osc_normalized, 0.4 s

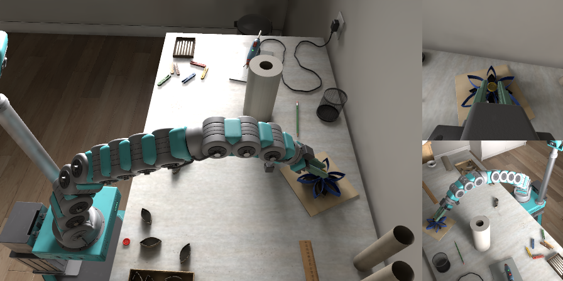R 878 95 101, 77 5 -63, 7 -100 0, 21. Camera 568 -392 895, -3 59 -81, 100 5 0

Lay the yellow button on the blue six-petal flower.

[0.019, -0.001, -0.057, 0.000, 0.000, 0.000, 0.52]
